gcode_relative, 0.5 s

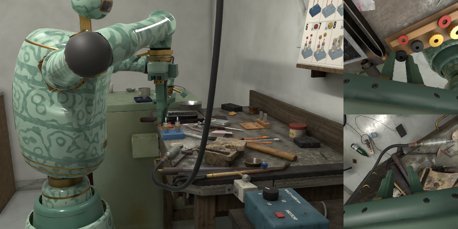R 386 -260 198, 0 0 -100, 19 98 0, 28. L 358 248 37, -15 11 -98, -52 -86 -2, 23. Base. Camera 431 -1193 376, -2 98 -22, 100 1 -2

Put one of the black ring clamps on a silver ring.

T2 G91 G1 X23.1 Y-51.0 Z70.4 A0.0 B0.0 C0.0 S14.0
